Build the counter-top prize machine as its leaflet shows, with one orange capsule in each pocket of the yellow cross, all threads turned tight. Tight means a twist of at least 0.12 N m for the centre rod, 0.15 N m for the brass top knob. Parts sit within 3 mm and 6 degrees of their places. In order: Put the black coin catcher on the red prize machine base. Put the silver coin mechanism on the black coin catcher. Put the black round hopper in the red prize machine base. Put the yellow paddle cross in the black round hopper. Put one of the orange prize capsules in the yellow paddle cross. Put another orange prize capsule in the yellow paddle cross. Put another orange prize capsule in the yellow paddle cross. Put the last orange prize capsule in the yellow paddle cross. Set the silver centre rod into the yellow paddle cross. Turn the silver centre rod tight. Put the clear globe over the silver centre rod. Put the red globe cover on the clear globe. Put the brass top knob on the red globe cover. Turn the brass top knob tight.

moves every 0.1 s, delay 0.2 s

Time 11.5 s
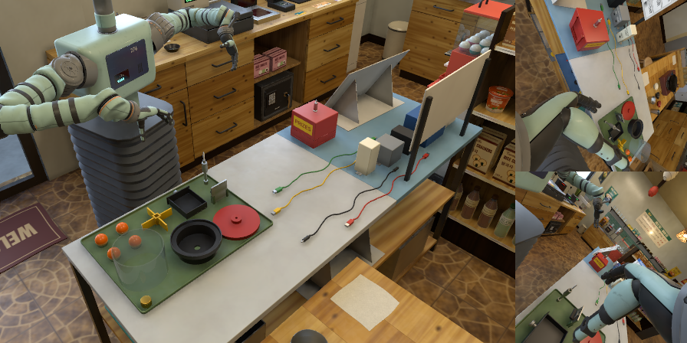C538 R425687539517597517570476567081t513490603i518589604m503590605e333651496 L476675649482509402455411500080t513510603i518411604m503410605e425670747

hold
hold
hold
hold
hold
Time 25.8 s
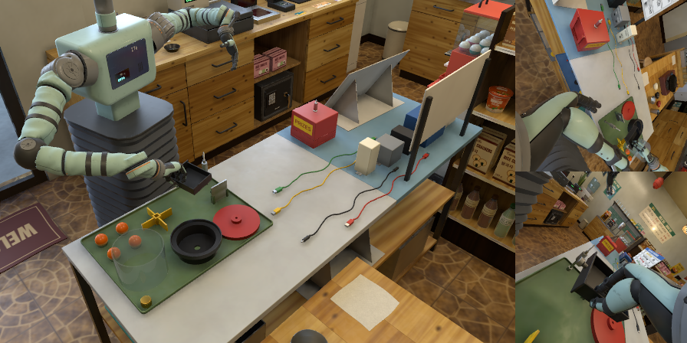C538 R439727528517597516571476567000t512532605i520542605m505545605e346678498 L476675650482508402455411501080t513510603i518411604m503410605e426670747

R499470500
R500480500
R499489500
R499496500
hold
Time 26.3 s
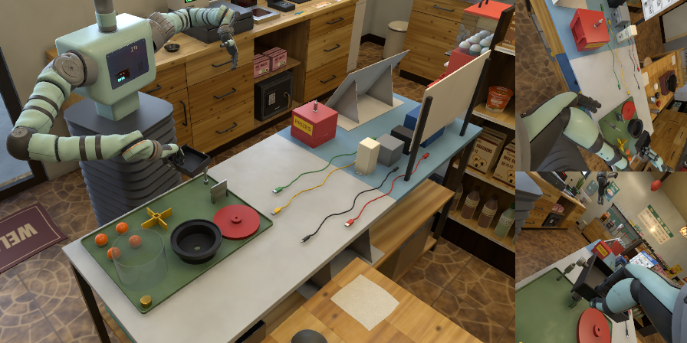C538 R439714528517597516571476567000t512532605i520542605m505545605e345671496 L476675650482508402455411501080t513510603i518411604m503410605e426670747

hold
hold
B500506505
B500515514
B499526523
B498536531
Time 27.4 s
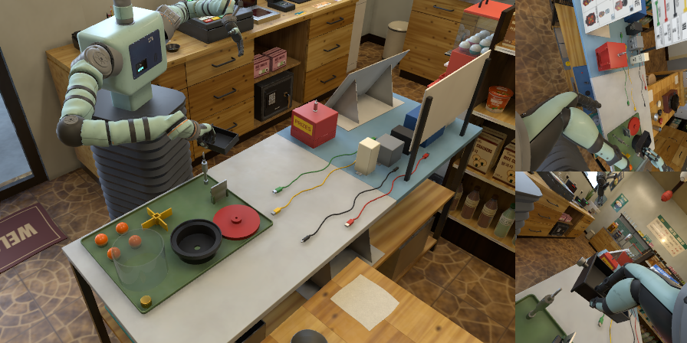C538 R468714567514597519558476578000t512532605i520542605m505545605e381671519 L483675693499508400456411493080t513510603i518411604m503410605e416670780

B496565558
B496564557
B496561554
B497556549
B498550543
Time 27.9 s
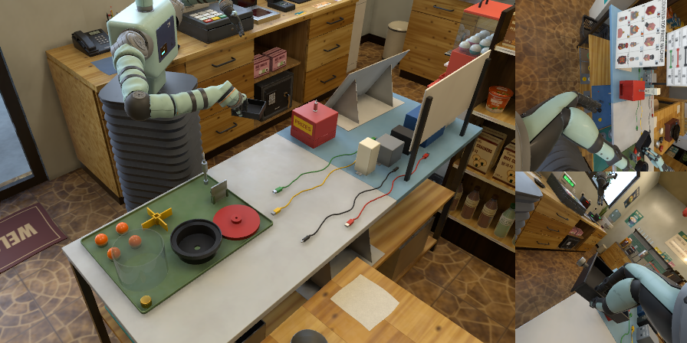C538 R493714622509597522540476589000t512532605i520542606m505545605e418671555 L481675748521508403458411484080t513510603i518411604m503410605e396670818

B498541536
B498532529
B499522520
Rt504511496i500499499 B500511510
hold
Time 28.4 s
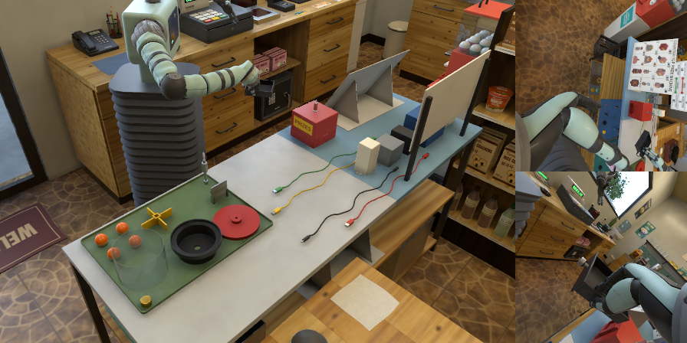C538 R502714656507597523528476593000t512532604i520542606m505545605e436671580 L473675780533508406461411479080t513510603i518411604m503410605e381669838

hold
hold
hold
hold
hold
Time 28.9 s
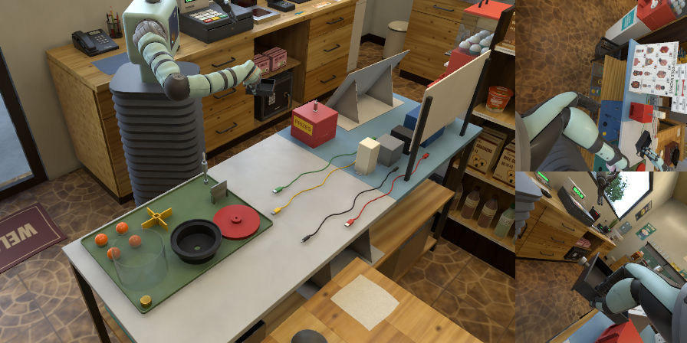C538 R502714656507597523527476593000t513532604i520542606m505545605e437671581 L473674779534509406461411478080t513510603i518411604m503410605e381670838

hold
hold
hold
R498500499
R495505501501502499500
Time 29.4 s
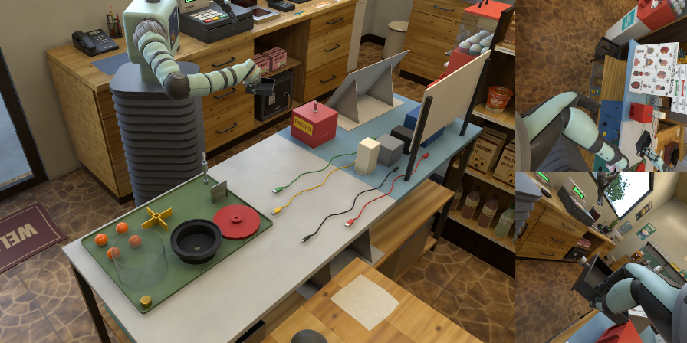C538 R502714656507597523527476593000t513532604i520542606m505545605e437671581 L473675780534508406461411478080t513510603i518411604m503410605e381670838

R492513504502504498500
R492526507501507497500
R495538509498511496500
R502542510497513496500
R509541513497514497500
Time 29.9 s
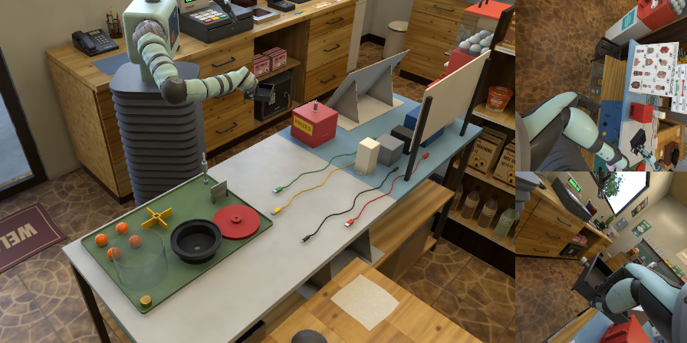C538 R500726659513597522537475590000t513532604i520543606m505545605e434677581 L473675780534508406461411478080t513510603i518411604m503410605e381670838

R515539514496516497500
R520535515496516498500e505542524
R524531514496516499500t502510496i500499499m500495497
R526527514495516499500
R526520513496512500500
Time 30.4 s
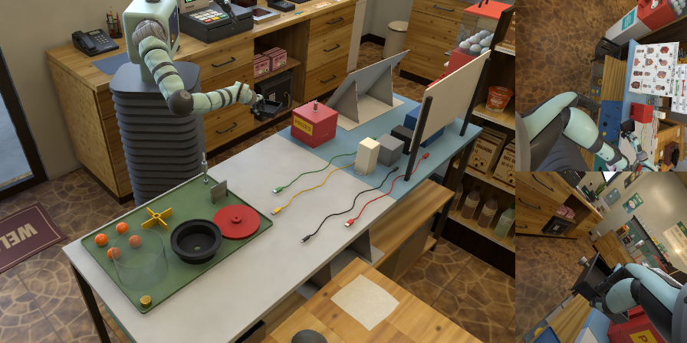C538 R510747666520597511560479577000t513532604i520542606m505544605e438695592 L473675780534508406461411478080t513510603i518411604m503410605e381669838

R527514511497507500500
R527511510
R526509509
R520505506
R513502503
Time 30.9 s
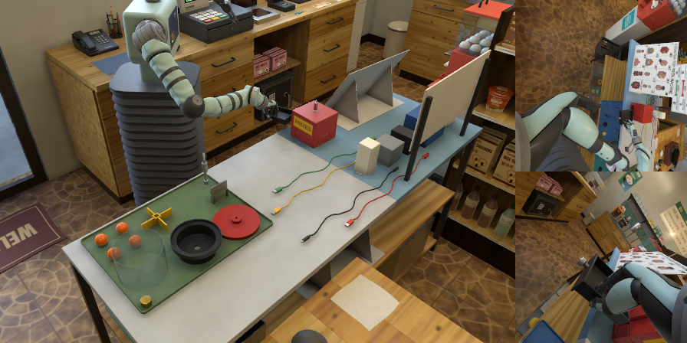C538 R524757673521598504568482571000t513531604i520542605m505544604e447703606 L473675780534508406461411478080t513510603i518411604m503410605e381669838

R505500502
hold
hold
hold
hold
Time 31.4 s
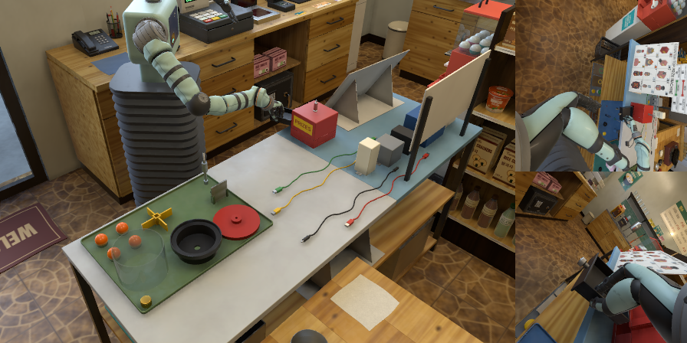C538 R528758674521598504568482571000t513532604i520542605m505544604e449703609 L473675780534508406461411478080t513510603i518411604m503410605e381670838

hold
hold
R499498499
hold
hold
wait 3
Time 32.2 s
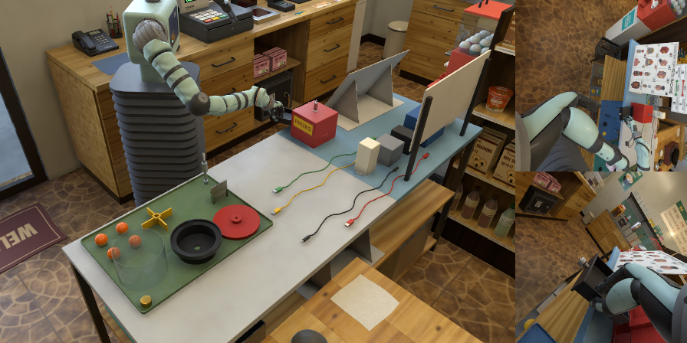C538 R528758674521598504568482571000t513532604i520542605m505544604e449703609 L473675780534508406461411478080t513510603i518411604m503410605e381670838

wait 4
R501500499500501501500
R503501499
R504501499500502501500
R504501499500502502500
R503501498500502502500
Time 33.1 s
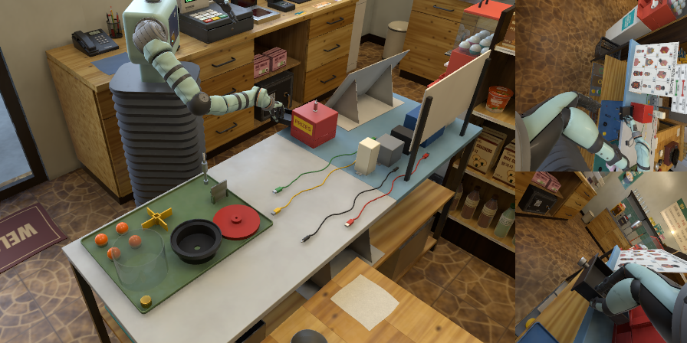C538 R529759674520598504570483570000t513532604i520542606m505544604e450703610 L473675780534508406461411478080t513510603i518411604m503410605e381669838

R503501498500502501500
R504501498500502501500
R504501498500501502500
R503500497
R503499496500501500500
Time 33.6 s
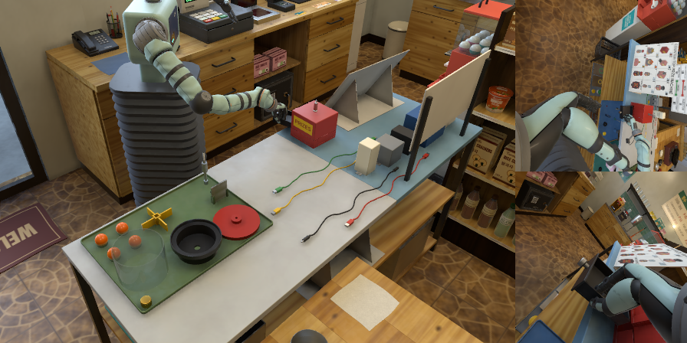C538 R531760673516599503573486567000t513532604i520542606m505544604e452703612 L473675780534508406461411478080t513510603i518411604m503410605e381670838

R503499496
R502498495
R501498495
R500498495
R499498495501501500500
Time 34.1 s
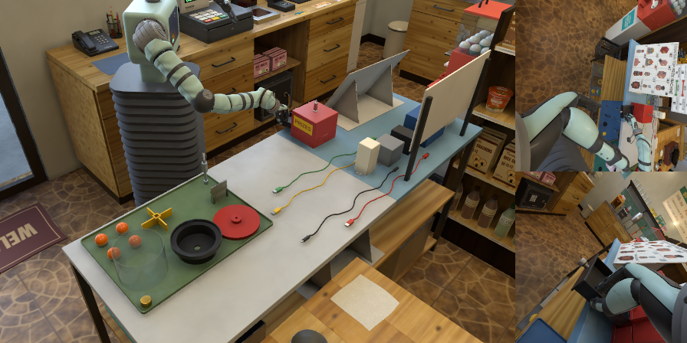C538 R533761671516599502573487567000t513532604i520543606m505544604e453702612 L473675780534508406461411478080t513510603i518411604m503410605e381670838

R498498495502503500500
R501497496502505501500
R504497497502507501500
R505497497502506501500
R499498499500498500500
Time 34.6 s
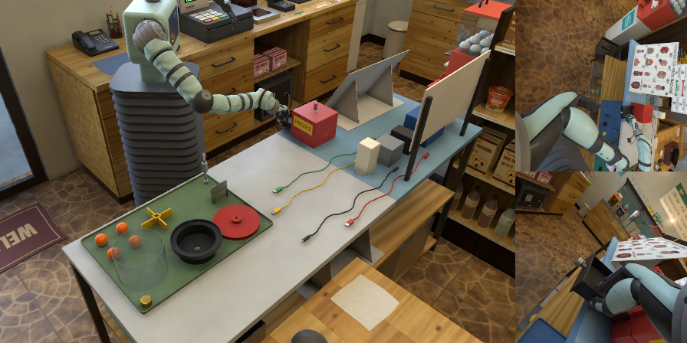C538 R534760670515599504577486562000t514532604i520543606m505545604e452703612 L473675780534508406461411478080t513510603i518411604m503410605e381669838

R497499499499496499500
hold
R498498499
Rt500511496i499499499
hold
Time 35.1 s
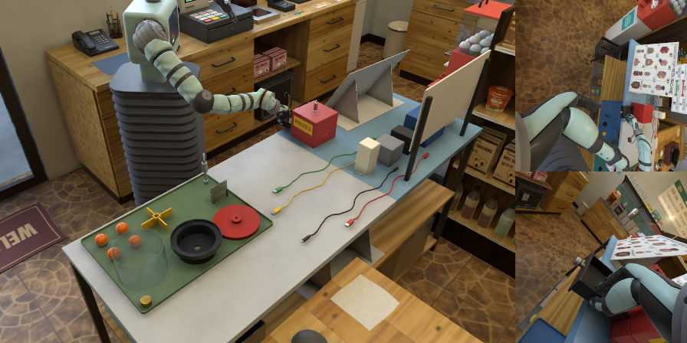C538 R534760670514599504577486563000t514532604i520543606m505545604e452702612 L473675780533508406461411478080t513510603i518411604m503410605e381670838

R499498500t499510497
R498499501
R496499503
R493498506
R493498507
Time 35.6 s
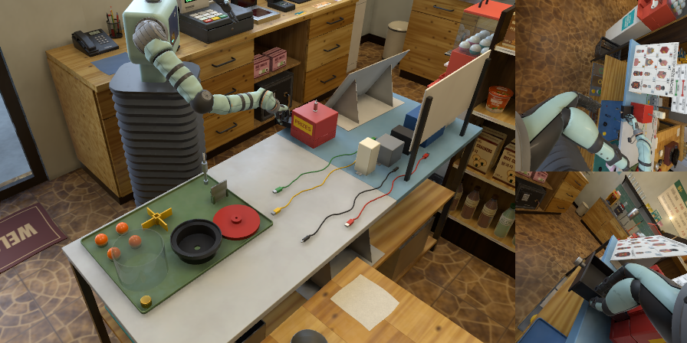C538 R533760671514599504577486563000t513532604i520542606m505545604e452703612 L473675780534508406461411478080t513510603i518411604m503410605e381670838

R495498505502499500500
R498498503504498501500
R499499501
hold
hold
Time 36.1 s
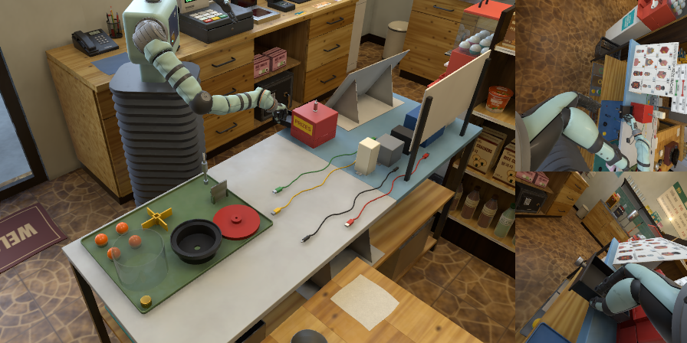C538 R531760674513599508576485563000t513532604i520542606m505544604e452703612 L473675780534508406461411478080t513510603i518411604m503410605e381669838

hold
hold
R499498499
R501498498500499501500
R503498497499497502500
R504498496499497502500
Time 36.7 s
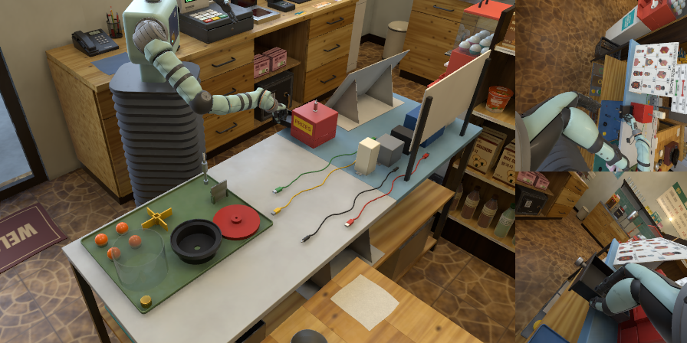C538 R531760673513599508576485564000t513532604i520542606m505544604e452703612 L473675780534508406461411478080t513510603i518411604m503410605e381670838

R504498495
R503498495
R502498494500500500500
R501498494
R501498495
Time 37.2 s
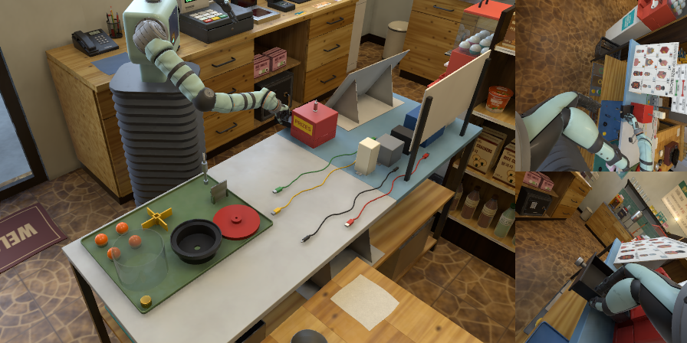C538 R534760671510599507574487566000t513532604i520542606m505544604e455700612 L473675780534508406461411478080t513510603i518411604m503410605e381670838

R499498495501501500500
R497498495502502501500t498510496
R500498496502505501500
R504497498502507501500
R505497498502506501500
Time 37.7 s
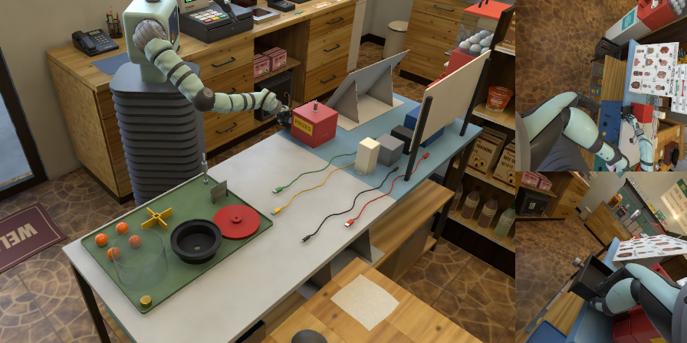C538 R534760670509599509577487563000t513532604i520542606m505545604e454700611 L473675780534508406461411478080t513510603i518411604m503410605e381670838

R498499498499498499500
hold
Rt502511497
hold
hold
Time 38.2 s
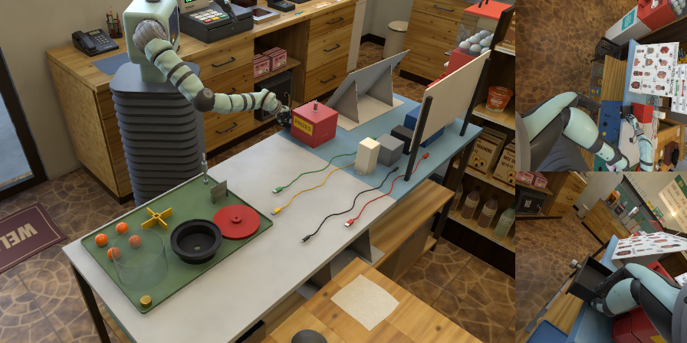C538 R534760669510599508577487562000t511532604i520542606m505545604e454700611 L473675780533508406461411478080t513510603i518411604m503410605e381669838

hold
R498498501
R497498503
R495498505501500500500
R494498506
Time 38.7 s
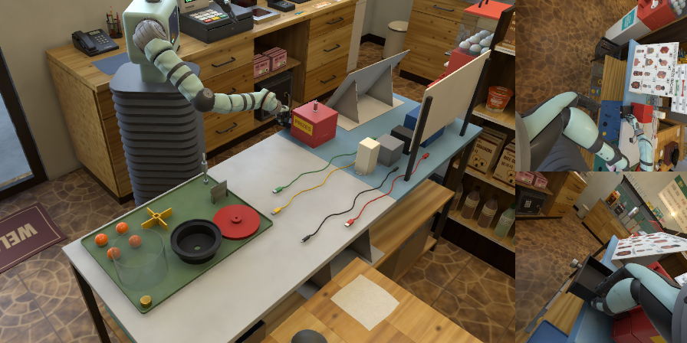C538 R533760670510599508577487562000t511532604i520543606m505545605e454701612 L473675780534508406461411478080t513510603i518411604m503410605e381670838

R495498505503501500500
R497498504505501501500
R498498503506501501500
R499498501505501501500
hold
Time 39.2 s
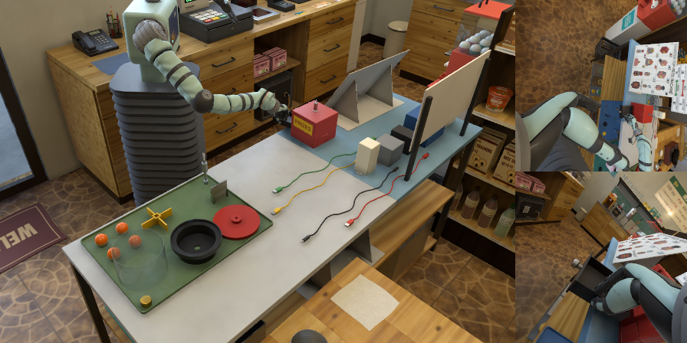C538 R532760673508599515578484560000t511533604i520543606m505545605e453702612 L473675780534508406461411478080t513510603i518411604m503410605e381670838

R500498499501501500500
hold
Rt503510497i500498499
hold
hold
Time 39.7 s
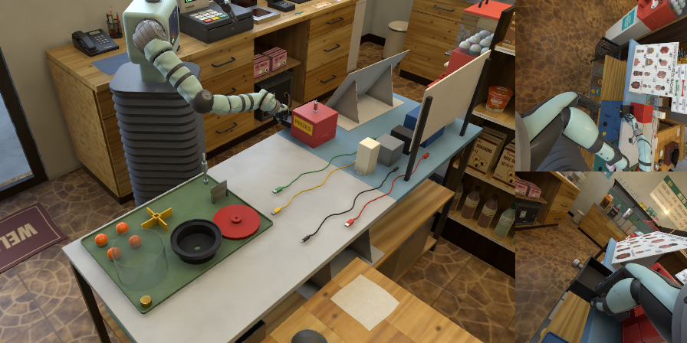C538 R532760673508598517579483559000t512533604i520543606m505545605e452702612 L473675780534508406461411478080t513510603i518411604m503410605e381670838

R499499499500498500500
R500499497499495500500
R502498495499495500500
R503498495499496500500
R503498495
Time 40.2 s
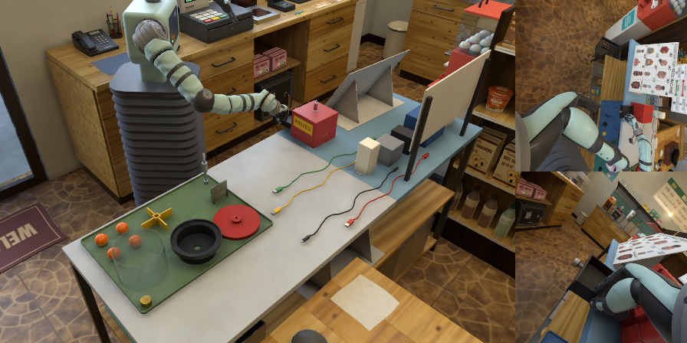C538 R532760672507598516576484563000t512532605i520543606m505545604e454701612 L473675780534508406461411478080t513510603i518411604m503410605e381670838

R502498495
R502498494
R502498494
R500498495501500500500
R498498495502501500500
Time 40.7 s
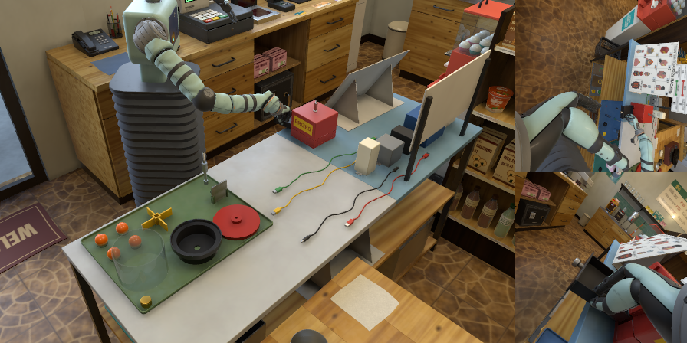C538 R534760670506599516575485565000t512532605i520543606m505545604e455700612 L473675780534508406461411478080t513510603i518411604m503410605e381670838

R498498496502503500500
R500498498502506500500
R503497500503507501500
R504497499503505502500
R504497497502504501500
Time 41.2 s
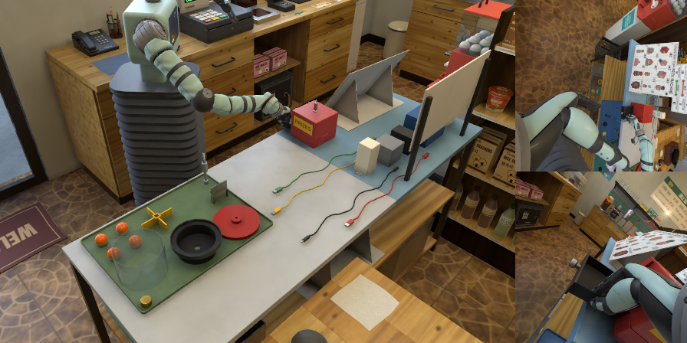C538 R535760669507598519579483558000t512532605i520542606m505545605e454700611 L473675780534508406461411478080t513510603i518411604m503410605e381670838

R504497496501503501500
R503498497501502501500
R504498497500502501500
R503498498500502500500
hold
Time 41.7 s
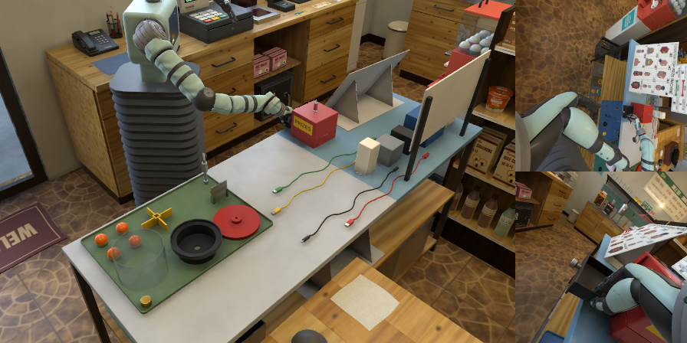C538 R538759667505598521583484554000t512532605i520542606m505545605e455700612 L473675780534508406461411478080t513510603i518411604m503410605e381670838

Rt504511496i500500499
hold
hold
hold
R500499498
R501499497499501500500
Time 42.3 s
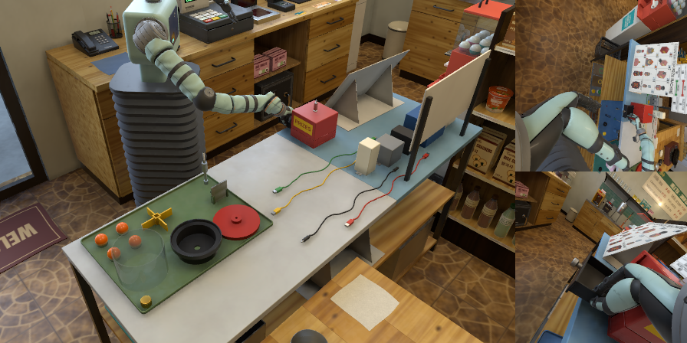C538 R538759667505598521583484553000t512532604i520543606m505545605e455700612 L473675780534508406461411478080t513510603i518411604m503410605e381670838

R502498497499502500500
R503498497499502500500
R503499497499502500500
R502499497499502500500
R502498496499502501500
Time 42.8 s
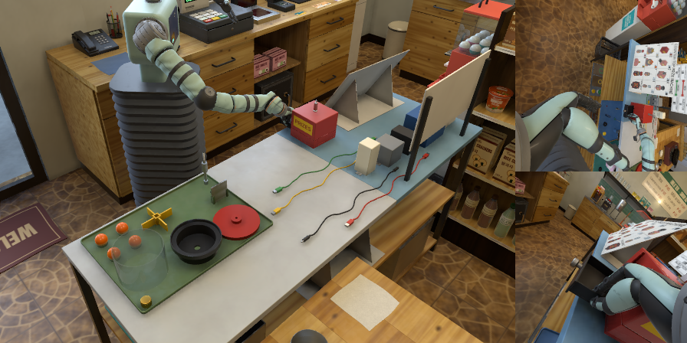C538 R540759666506598519585485551000t513532604i520543606m505545605e456699613 L473675780534508406461411478080t513510603i518411604m503410605e381670838

R503499495499502501500
R499499499500500500500
hold
R500499498502500501500
hold
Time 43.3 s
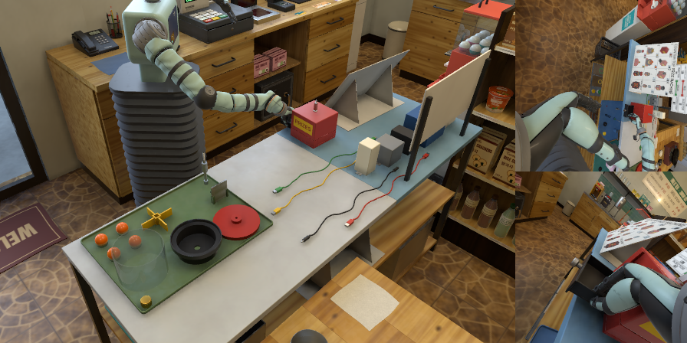C538 R540759666506598517585486550000t513532604i520543606m505545605e456699613 L473675780534508406461411478080t513510603i518411604m503410605e381669838

hold
hold
Rt503509497m500496498
R499499498501500501500t501503499m500498499
Rt500499500i500501500m500501500
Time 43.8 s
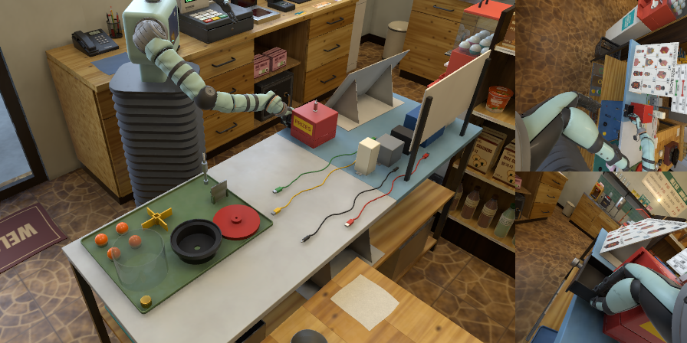C538 R540759666506598517585486550000t513532604i520543606m505545605e456699613 L473675780534508406461411478080t513510603i518411604m503410605e381669838

Rt500499500
Rt500499500i500503501m500502500
Rt501499500i500504501m500503500
Rt501496499i501508500m500505500
Ri500509500
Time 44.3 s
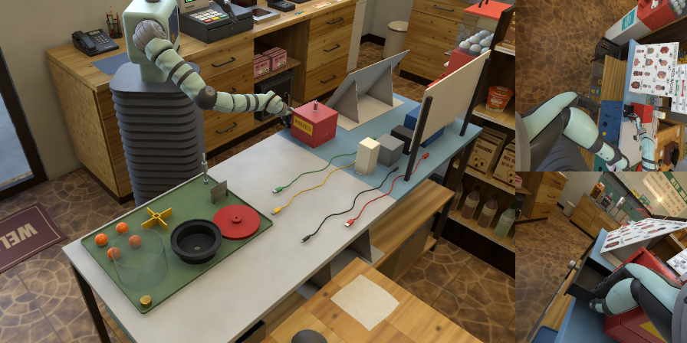C538 R540759666506598517585486550004t512530605i520544606m505547605e456699613 L473675780534508406461411478080t513510603i518411604m503410605e381669838

Rt500498500i500509500m500502500
Rt500500501i500503499
R499498498t500501500
R499495499t500501500
R499490500
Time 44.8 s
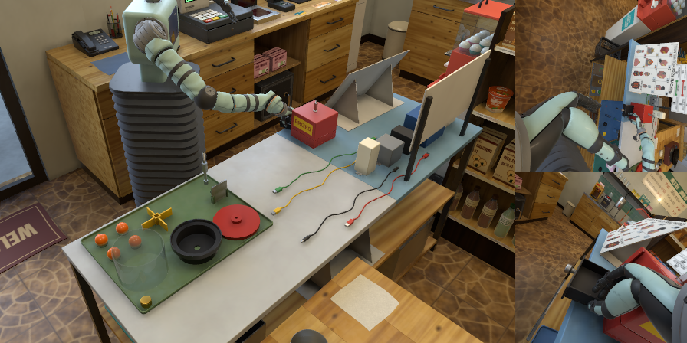C538 R540759666506598517585486550012t513527605i520551605m505551605e456699613 L473675780534508406461411478080t513510603i518411604m503410605e381669838

R497482501500500500500
R495477504499500498500t500502500i500499500m500499500
R492481513495501494500i499500500m501500500
R489489522492501489500t500506498i499498499m500498499
R488495526491501486500t500502500i500497500m500497500
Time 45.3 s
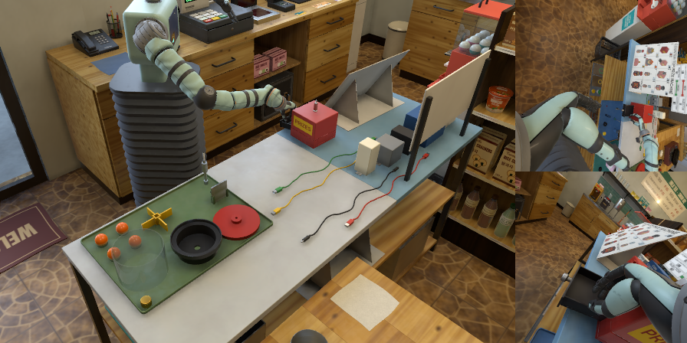C538 R538751669510599514585484550010t513529604i520551605m505551605e455697610 L473675780533508406461411478080t513510603i518411604m503410605e381670838

R489500526490502485500t500502499i501500500m500499500
R489505526489502485500t501505499i500499500m500499500
R489508525490502485500t500498501i500500501m500501501
R489511525490502485500t500501500i500499500m500499500
R489516524490502485500t499498501m500500501
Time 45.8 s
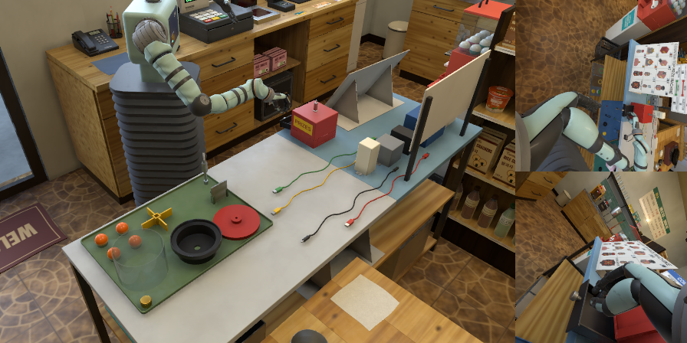C538 R533753683537593495581471552003t513533603i520549605m505549605e447712620 L473675780533508406461411478080t513510603i518411604m503410605e381669838

R492521518492501488500t500501500i500499500m500499500
R496523510494501491500t500505499i500497500m500498499
R502516499496500495500t500499500i500499500m500499500
R508507489
R511501484
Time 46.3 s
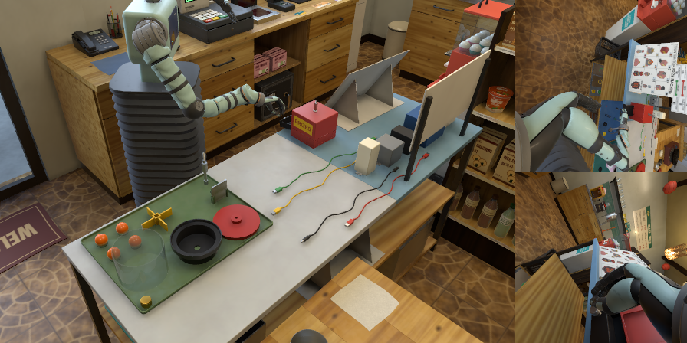C538 R532762690553583482575463554000t513534604i520547605m505547605e440721632 L473675780534508406461411478080t513510603i518411604m503410605e381669838

R512498484e509492492
R512497484e510492492
R511497484e508493493
R511497485e507493494
R511496485e507493494
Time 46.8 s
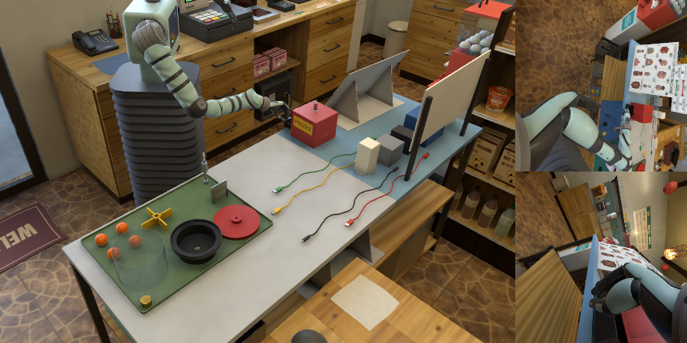C538 R538763682553583482575463555004t513531604i520547605m505548605e444717628 L473675780534508406461411478080t513510603i518411604m503410605e381669838

R511497485e507493494
R511496486e507493495
R508497489e505495496
R504497493e503497497
R501498495e501498499
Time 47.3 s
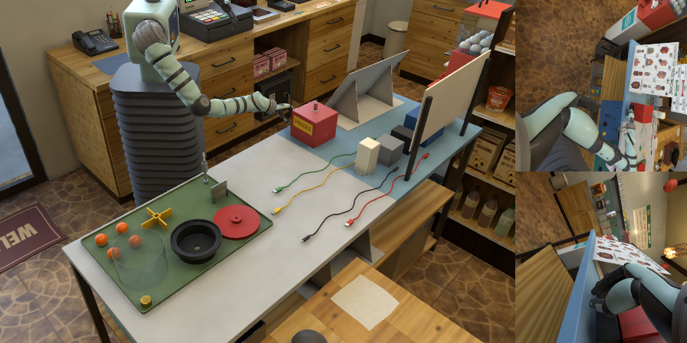C538 R545762675553583482575463555004t513531604i520547605m505548605e448714625 L473675780534508406461411478080t513510603i518411604m503410605e381670838

Re500499500
R499498499
hold
hold
R500499498
R502498497500500499500
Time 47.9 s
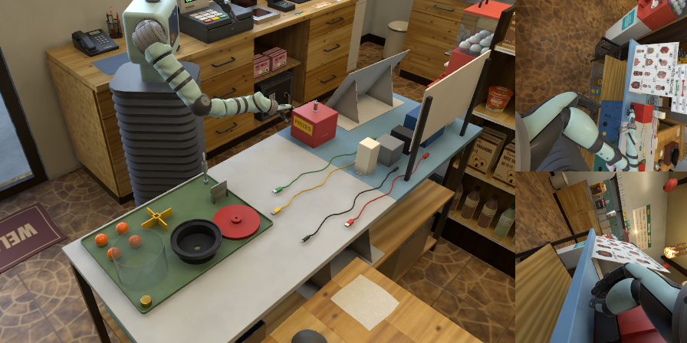C538 R545761674553583482575463555004t513531604i520547605m505548605e448713625 L473675780534508406461411478080t513510603i518411604m503410605e381669838

R502498496
R502498496500501499500
R502498495
R502499495500500499500
hold
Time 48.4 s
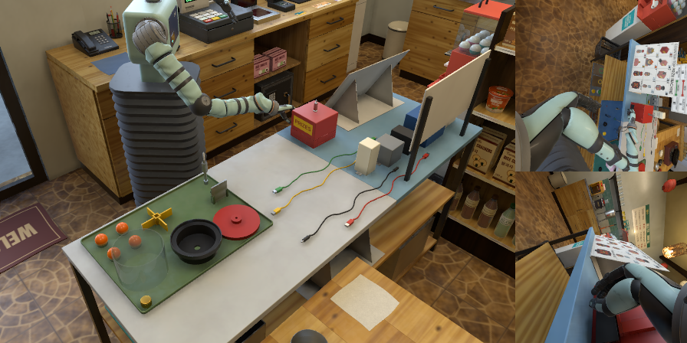C538 R547761672554582482575462554004t513531604i520547605m505548605e449713625 L473675780534508406461411478080t513510603i518411604m503410605e381669838

hold
hold
R497493502
R492485507
R486476513
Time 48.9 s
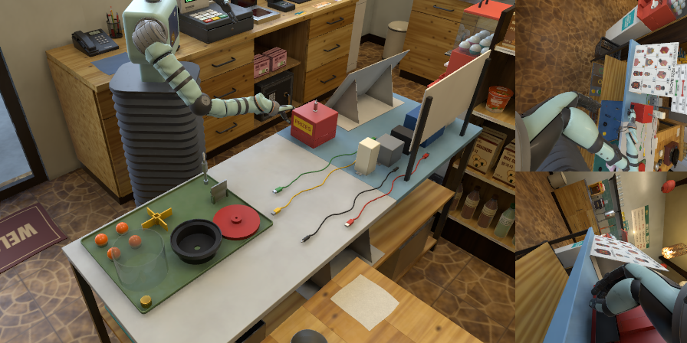C538 R547760673555582482575462554004t513531604i520547605m505547605e449713625 L473675780534508406461411478080t513510603i518411604m503410605e381669838

R483467516500501500500
R486457507500503501500e501495489
R490450494501506502500e504490485
R490450482503510504500
R488453474505513505500
